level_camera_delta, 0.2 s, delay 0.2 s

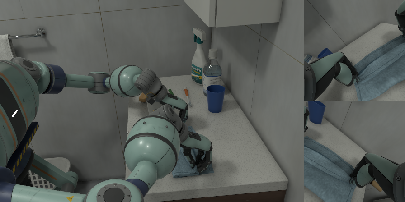R 96 587 637, 0 100 0, 99 0 17, 0, tips 15 36 125, 21 51 126, 6 49 125, -13 47 122. L 55 586 846, 0 100 -1, -99 0 -16, 0, tips 17 -37 124, 21 -52 126, 9 -52 126, -12 -47 122. Camera 1479, -4 49 87, 100 7 0

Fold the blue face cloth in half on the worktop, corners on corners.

R501501499t506544475i497473486m499489493r500501500 L500501500t505458476i498525487m496514493
